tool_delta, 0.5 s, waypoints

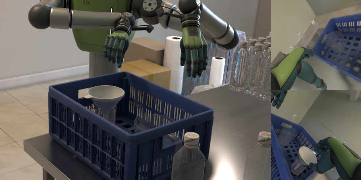R -37 443 1476, -9 86 -51, -15 -52 -84, 44, tips 15 17 125, 21 76 125, 4 76 125, -12 77 122, -28 79 109. L 195 412 1348, 0 100 0, -13 0 99, 96, tips 15 12 123, 21 -106 124, 4 -106 125, -13 -107 122, -28 -104 102. Camera 692, 2 35 94, 100 -6 0

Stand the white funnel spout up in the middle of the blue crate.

R499498610501501501501t500500500i500500500m500500500r500500500l500500500 L500500500
